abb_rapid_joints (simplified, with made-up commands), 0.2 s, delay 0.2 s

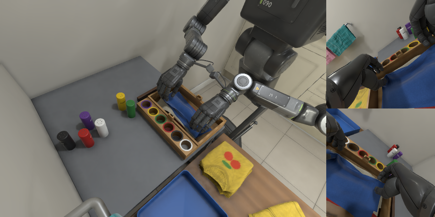R joints 22 19 -48 106 1 -73 43, 448 -48 71, 10 3 -99, 98 17 10, 23, tips 15 28 125, 21 66 126, 4 66 125, -13 67 122, -28 68 109. L joints 16 30 -60 112 -32 -74 80, 429 120 66, 43 4 -90, -89 -15 -43, 23, tips 15 -28 124, 21 -66 125, 4 -66 125, -13 -67 121, -27 -69 109. Torso joints 398. Base. Camera 764 342 608, -37 -50 -78, -86 51 8
T_ROB_R: MoveAbsJ [22.0,18.9,-48.1,105.6,1.4,-72.9,43.5], v10, fine, tool0;
T_ROB_R: g_MoveTo 23.4;
T_ROB_R: Set_thumb [15.2,27.7,124.6];
T_ROB_R: Set_index [21.1,66.0,125.8];
T_ROB_R: Set_middle [3.9,66.2,125.2];
T_ROB_R: Set_ring [-12.9,66.7,121.6];
T_ROB_R: Set_little [-27.9,68.2,109.2];
T_ROB_L: MoveAbsJ [16.0,30.5,-60.3,111.8,-31.9,-73.6,80.2], v10, fine, tool0;
T_ROB_L: g_MoveTo 23.4;
T_ROB_L: Set_thumb [15.0,-27.6,124.4];
T_ROB_L: Set_index [20.9,-65.9,124.9];
T_ROB_L: Set_middle [4.2,-66.1,124.9];
T_ROB_L: Set_ring [-12.9,-66.8,121.5];
T_ROB_L: Set_little [-27.4,-68.7,109.3];
Set_torso [397.7];
Set_base [0.0,0.0,0.0];

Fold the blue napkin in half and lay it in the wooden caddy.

T_ROB_R: MoveAbsJ [24.6,19.2,-46.1,109.7,6.2,-80.1,41.5], v100, fine, tool0;
T_ROB_R: g_MoveTo 23.9;
T_ROB_R: Set_thumb [15.3,27.3,124.7];
T_ROB_R: Set_index [21.1,66.1,125.8];
T_ROB_R: Set_middle [3.9,66.2,125.3];
T_ROB_R: Set_ring [-12.9,66.9,121.6];
T_ROB_R: Set_little [-27.8,68.4,109.2];
T_ROB_L: MoveAbsJ [17.9,32.1,-57.7,119.4,-23.8,-79.4,74.4], v200, fine, tool0;
T_ROB_L: g_MoveTo 23.5;
T_ROB_L: Set_thumb [15.0,-27.3,124.4];
T_ROB_L: Set_index [20.9,-66.0,124.9];
T_ROB_L: Set_middle [4.2,-66.3,124.9];
T_ROB_L: Set_ring [-12.9,-67.0,121.5];
Set_base [-0.2,0.1,0.0];
